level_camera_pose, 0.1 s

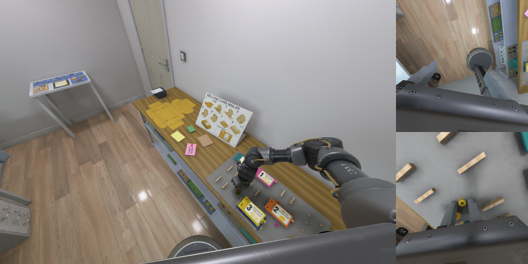R 244 796 315, 0 100 0, 94 0 35, 26. L -501 250 158, 0 100 0, 99 0 12, 110. Base. Head -7 46. Camera 820, 0 72 70, 100 0 0
R561699329500600500594500535026 L375562289500600500599500512110 B500500500 E500500

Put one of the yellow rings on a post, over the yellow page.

L375563289
